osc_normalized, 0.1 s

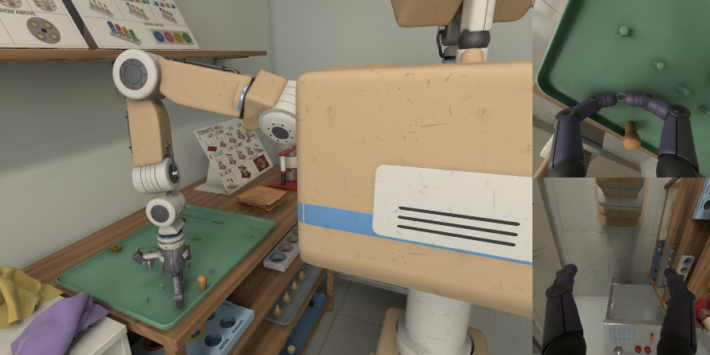R 284 15 329, 0 0 -100, 0 100 0, 126, tips 0 -74 146, 0 74 147. L -76 533 1, -1 0 -100, 75 66 0, 10, tips 0 14 129, 0 -13 130. Base. Camera -546 26 518, 83 45 -33, 47 -88 -5

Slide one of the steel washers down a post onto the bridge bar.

[0.000, 0.000, 0.000, 0.000, 0.000, 0.000, -1.00, 0.000, 0.000, 0.000, 0.000, 0.000, 0.000, 0.001, 0.001, 0.051, 0.000, 0.000, 0.000, 1.00, 0.000, 0.000, 0.000, 0.000, 0.000, 0.000, 0.000, 0.000, 0.000]
